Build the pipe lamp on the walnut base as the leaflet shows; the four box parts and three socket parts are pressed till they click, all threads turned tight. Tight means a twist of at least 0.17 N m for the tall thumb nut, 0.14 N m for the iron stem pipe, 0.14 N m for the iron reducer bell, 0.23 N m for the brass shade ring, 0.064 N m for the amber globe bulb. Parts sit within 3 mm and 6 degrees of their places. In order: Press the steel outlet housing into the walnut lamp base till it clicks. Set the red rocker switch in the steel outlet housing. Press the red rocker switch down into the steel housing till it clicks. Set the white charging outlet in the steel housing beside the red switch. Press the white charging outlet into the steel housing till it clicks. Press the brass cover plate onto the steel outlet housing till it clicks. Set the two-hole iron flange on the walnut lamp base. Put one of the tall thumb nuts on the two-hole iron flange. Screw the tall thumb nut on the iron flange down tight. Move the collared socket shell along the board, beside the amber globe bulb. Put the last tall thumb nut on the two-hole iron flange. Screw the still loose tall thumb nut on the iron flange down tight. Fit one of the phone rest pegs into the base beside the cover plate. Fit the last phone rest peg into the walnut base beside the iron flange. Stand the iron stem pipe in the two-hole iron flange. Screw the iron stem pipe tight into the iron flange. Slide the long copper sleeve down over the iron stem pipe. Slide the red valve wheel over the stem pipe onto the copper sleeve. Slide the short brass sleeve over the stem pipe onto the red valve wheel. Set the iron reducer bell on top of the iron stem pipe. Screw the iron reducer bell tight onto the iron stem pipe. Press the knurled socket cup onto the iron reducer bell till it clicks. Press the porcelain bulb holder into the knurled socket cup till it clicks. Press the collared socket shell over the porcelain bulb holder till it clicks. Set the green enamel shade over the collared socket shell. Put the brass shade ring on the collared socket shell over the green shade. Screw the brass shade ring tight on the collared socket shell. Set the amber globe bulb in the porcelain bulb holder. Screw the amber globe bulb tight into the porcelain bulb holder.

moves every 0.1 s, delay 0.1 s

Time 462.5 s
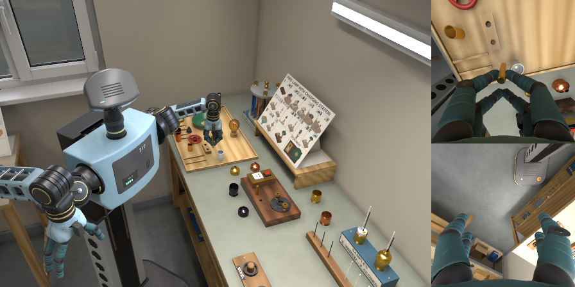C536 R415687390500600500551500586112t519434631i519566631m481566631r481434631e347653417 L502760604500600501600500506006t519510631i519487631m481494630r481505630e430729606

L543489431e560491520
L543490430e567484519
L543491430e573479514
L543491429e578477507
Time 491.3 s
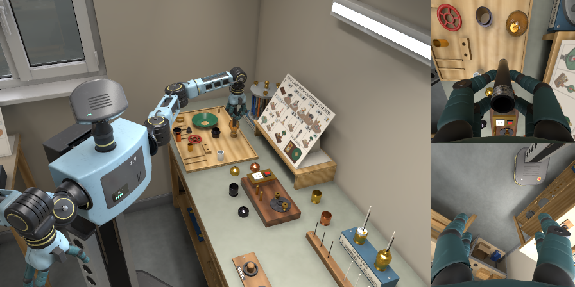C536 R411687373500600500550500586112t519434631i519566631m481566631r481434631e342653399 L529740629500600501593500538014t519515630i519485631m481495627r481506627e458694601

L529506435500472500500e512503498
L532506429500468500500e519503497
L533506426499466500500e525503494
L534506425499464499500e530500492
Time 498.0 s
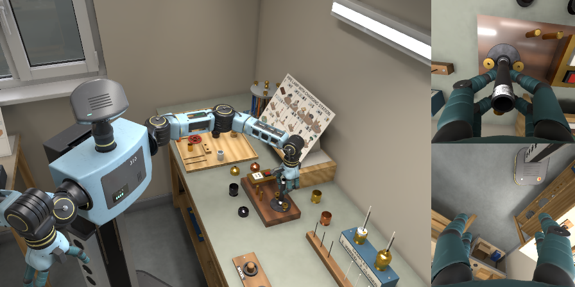C536 R411687373500600500550500586112t519434631i519566631m481566631r481434631e342653399 L576761525500600499469501595014t519515631i519485631m481495627r481506627e509698561

L498499489500569500500i500523489m500512494r500488494
L496499489500572500500
L494499489500573500500
L492499491500573500500m500511494
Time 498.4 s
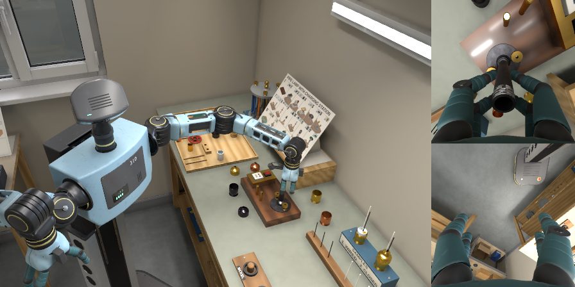C536 R411687373500600500550500586112t519434631i519566631m481566631r481434631e342653399 L576761522499600500534501594014t519515631i519485631m481495627r481506627e509699560

L490499493499573500500t500486495
L489499495499573500500
L488499497499573500500e496497508
L487499499500573500500e497495508
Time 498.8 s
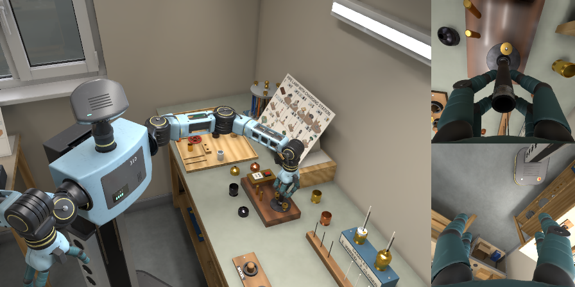C536 R411687373500600500550500586112t519434631i519566631m481566631r481434631e342653399 L573761519499600500596501527014t519516631i519485631m481495627r481506627e509699561

L487499502500573500500
L488499504500573500500
L489499506500573500500
L491498508500573500500
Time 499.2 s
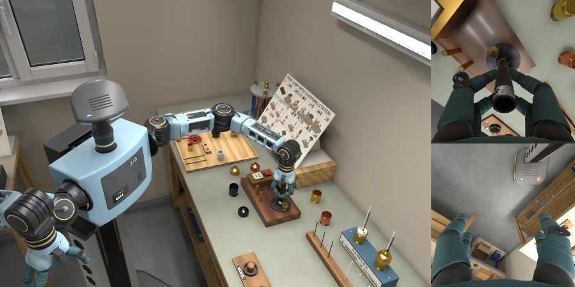C536 R411687373500600500550500586112t519434631i519566631m481566631r481434631e342653399 L569761520500600500585501447014t519516631i519485631m481495627r481506627e507698565

L492498510500573500500
L494499511500573500500
L496499512500573500500
L499499512500573500500
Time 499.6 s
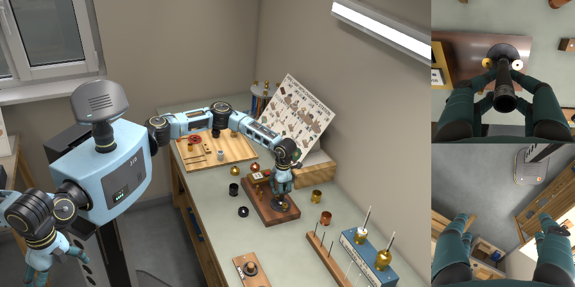C536 R411687373500600500550500586112t519434631i519566631m481566631r481434631e342653399 L567761523500600501517501402014t519516631i519485631m481495627r481506627e505698568

L502499512500573500500
L504499511500573500500e500496501
L506499509500573500500e500498499
L508498507499574500500e503498496
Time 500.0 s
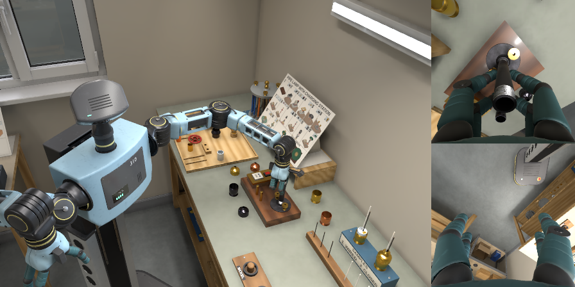C536 R411687373500600500550500586112t519434631i519566631m481566631r481434631e342653399 L567761526500600500447501415014t519515631i519485631m481495627r481506627e504698569

L509498505499574500500e502501495
L509498503500572500500e504499493
L508498501500561499500
L506498499500548499500
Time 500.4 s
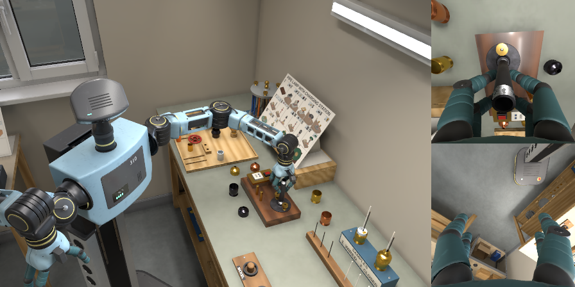C536 R411687373500600500550500586112t519434631i519566631m481566631r481434631e342653399 L571761528500600499402500483014t519515631i519485631m481495627r481506627e505698568

L503498499500529499500
hold
L499498499500505500500
hold
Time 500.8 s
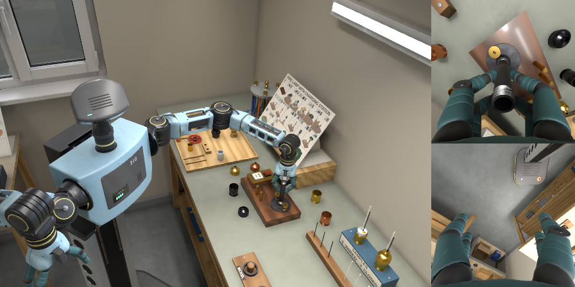C536 R411687373500600500550500586112t519434631i519566631m481566631r481434631e342653399 L573761528500600500403501525014t519515631i519485631m481495627r481506627e506698566

hold
hold
L498499500499497500500t500493497i500512495m500506497r500494497
L497499500500491500500t500499500i500499500m500501500r500501500
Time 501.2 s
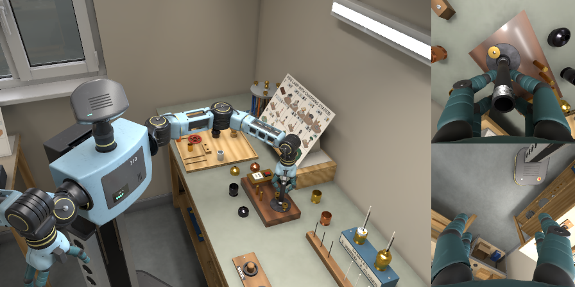C536 R411687373500600500550500586112t519434631i519566631m481566631r481434631e342653399 L573761528500600500403500526014t519515631i519485631m481495627r481506627e506698566

L495498500500479500500t500502500i500498500m500498500r500502500
L493498500500464500500t500504500i500496500m500496500r500504500
L491499499500449500500t500504500i500497500m500496500r500503500
L489499499500437500500t500503500r500503500
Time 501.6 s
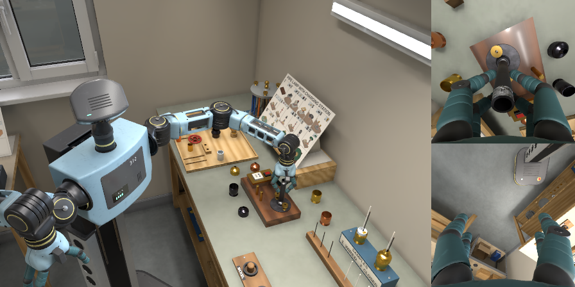C536 R411687373500600500550500586112t519434631i519566631m481566631r481434631e342653399 L571761528500600499400500500021t519518631i519482631m481492628r481509628e506698567

L489499496500430500500t500501500m500493502r500506502
L489499495500427500500m500492502r500507502
L491499493500426500500m500491503r500507503
L493499491500426500500r500506502
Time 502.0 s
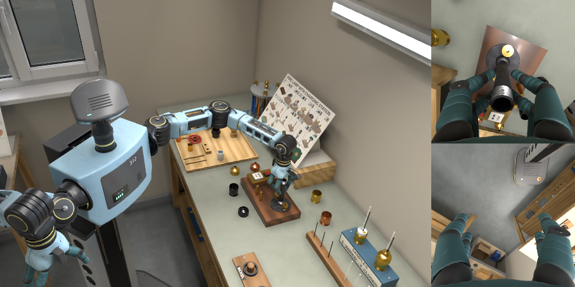C536 R411687373500600500550500586112t519434631i519566631m481566631r481434631e342653399 L568761527500600500430500429024t519520631i519480631m481485629r481515629e505698569

L495499489499426500500m500496501e502499497
L497500488499426501500r500503501e504498494
L499500489500426501500m500498500
L502499490500426501500
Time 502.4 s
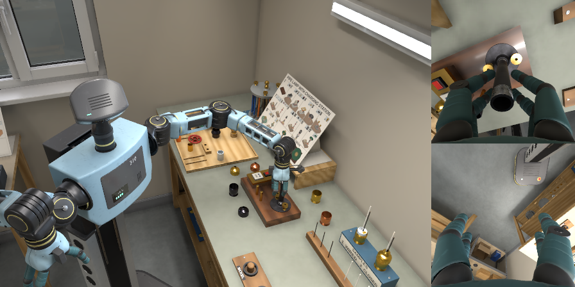C536 R411687373500600500550500586112t519434631i519566631m481566631r481434631e342653399 L567761523500600499517499401024t519520631i519480631m481480631r481520631e505698568

L505498490500427500500
L507499491500427500500
L508499493500426500500
L509499495500426500500
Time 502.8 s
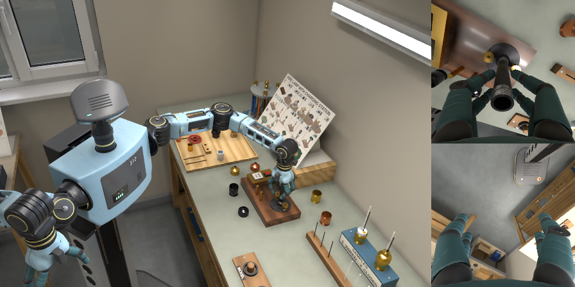C536 R411687373500600500550500586112t519434631i519566631m481566631r481434631e342653399 L569761520500600499579500438024t519520631i519480631m481479631r481520631e507698565

L510499498501426500500
L510499500501426500500e506498488
L510499503500426500500
L509499505500426500500
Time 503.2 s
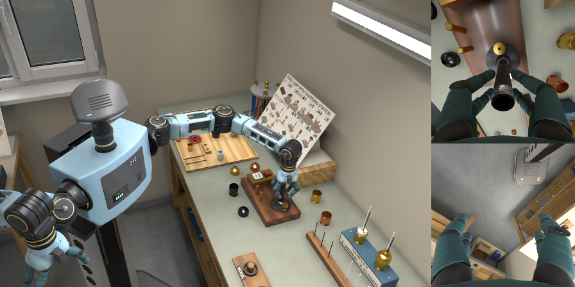C536 R411687373500600500550500586112t519434631i519566631m481566631r481434631e342653399 L572761519500600500598500518024t519520631i519480631m481479631r481520631e509699562

L508499507500427500500
L507499509500427500500
L505499510500427500500
L503499511500426500500
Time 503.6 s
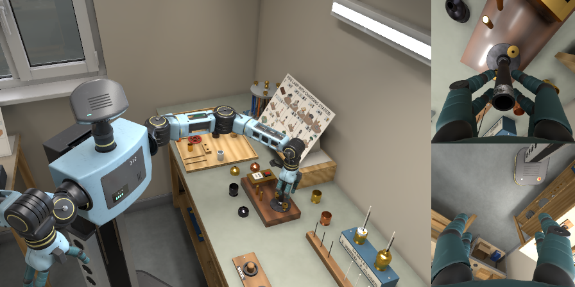C536 R411687373500600500550500586112t519434631i519566631m481566631r481434631e342653399 L575761522500600500543500590024t519520631i519480631m481479631r481520631e509699560

L500499512500426500500
L498499512500428500500
L497500510500439500500
L497500508500452500500
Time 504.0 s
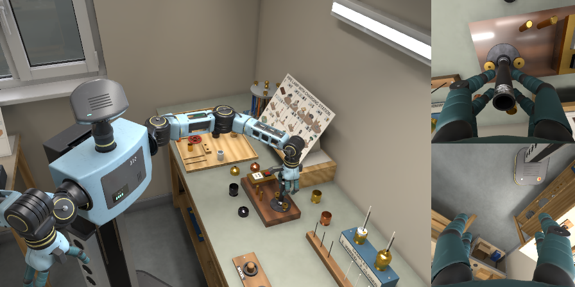C536 R411687373500600500550500586112t519434631i519566631m481566631r481434631e342653399 L576761525500600500471500596024t519520631i519480631m481479631r481520631e509699561

L497500504500471500500
L498499502
hold
L499499501500499500500
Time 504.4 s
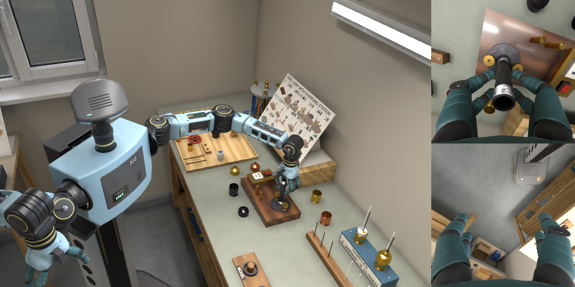C536 R411687373500600500550500586112t519434631i519566631m481566631r481434631e342653399 L575761526500600500441500581024t519520631i519480631m481479631r481520631e508699563

hold
hold
L499499500500501500500t500495500i500505500m500504500r500495500
L499499499500503500500
L499499499500508500500t500495500i500505500m500504500r500495500
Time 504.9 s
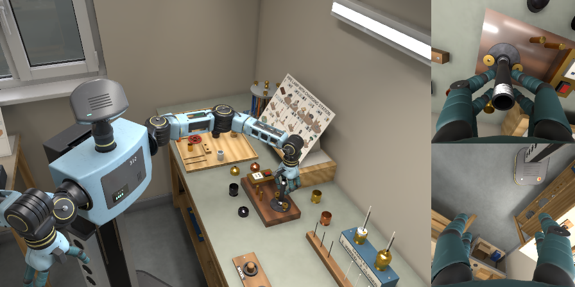C536 R411687373500600500550500586112t519434631i519566631m481566631r481434631e342653399 L575761526500600500441500581020t519518631i519482631m481481631r481518631e508699563

L500499498500514500500t500499500i500502500m500504500r500495500e501498497
L501499496500527500500i500500499m500504500
L501500494500540500500t500499499i500502499m500502500r500499499
L501500492500554500500t500493498i500510497m500507498r500492497
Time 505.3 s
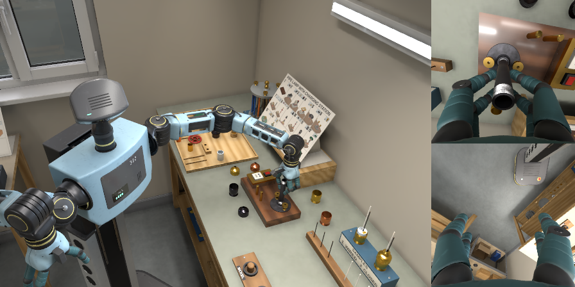C536 R411687373500600500550500586112t519434631i519566631m481566631r481434631e342653399 L576761525500600500465500594018t519517631i519483631m481486631r481513631e509699562

L500500490500563500500t500487495i500518493m500514494r500485493
L498500489500569500500t500483493i500524489m500520490r500480490
L496499489500572500500m500515492
L494499490500573500500
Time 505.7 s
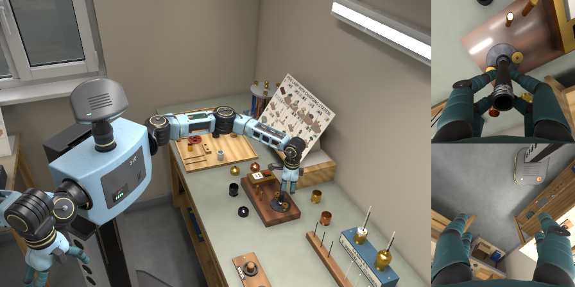C536 R411687373500600500550500586112t519434631i519566631m481566631r481434631e342653399 L576761522499600500538500593014t519515631i519485631m481493628r481505627e509699560

L492499491500573500500r500488494e499498501
L490499493499572500500e500496503
L488499495499572500500
L487499497499572500500
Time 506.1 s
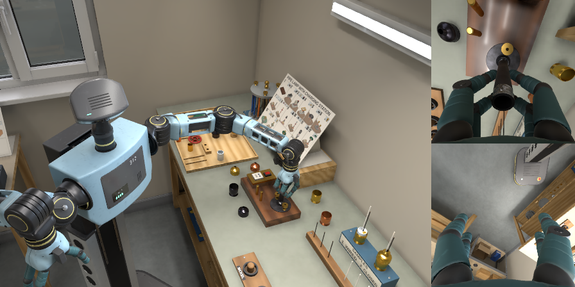C536 R411687373500600500550500586112t519434631i519566631m481566631r481434631e342653399 L573761519500600500594500534014t519515631i519485631m481493628r481504627e509698561

L487499499500573500500
L487499502500573500500
L488499504500573500500
L489499506500573500500
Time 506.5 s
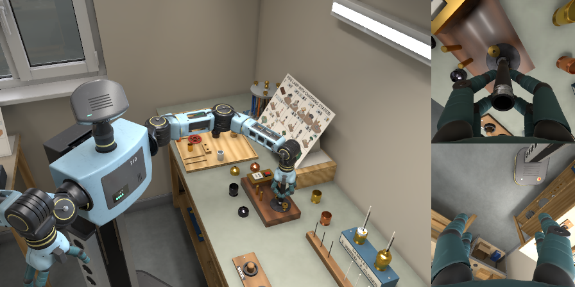C536 R411687373500600500550500586112t519434631i519566631m481566631r481434631e342653399 L569761520500600500589500453014t519515631i519485631m481493628r481504627e507698564

L490499508500572500500
L492499510500572500500
L494499511500572500500
L497499511500573500500e497497506
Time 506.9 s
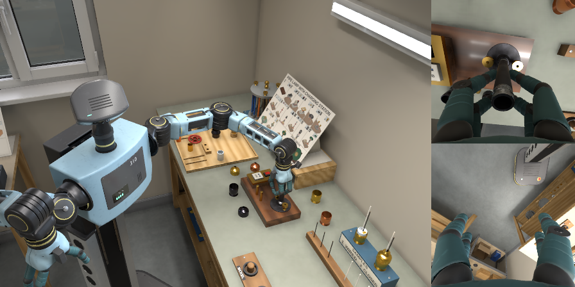C536 R411687373500600500550500586112t519434631i519566631m481566631r481434631e342653399 L567761522500600500526500403014t519515631i519485631m481493628r481504627e505698568

L499499511500573500500e497496505
L502499511500573500500
L504499511500573500500
L506499509500573500500
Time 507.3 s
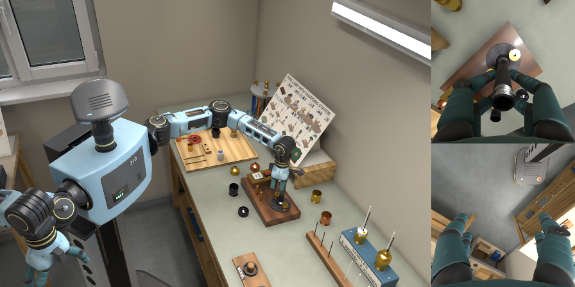C536 R411687373500600500550500586112t519434631i519566631m481566631r481434631e342653399 L567761526500600500455500411014t519515631i519484631m481493628r481504627e505697569

L508499508500573500500
L509499506500573500500
L510499503500571500500
L508499501500560500500
